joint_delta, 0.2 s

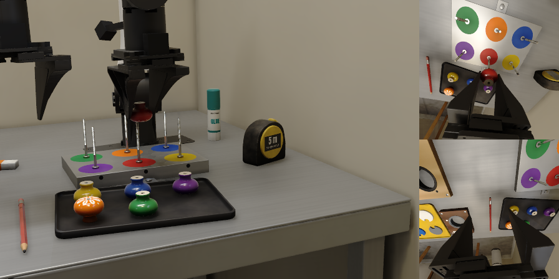R joints 55 35 59 84 92 53, 268 44 118, 5 0 -100, -3 100 0, 75. L joints 17 -6 114 71 91 15, 253 230 102, 1 1 -100, 3 100 1, 34. Camera 1027 -63 247, -86 45 -23, 47 88 -2

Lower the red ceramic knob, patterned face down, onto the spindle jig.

L505487516499497504496
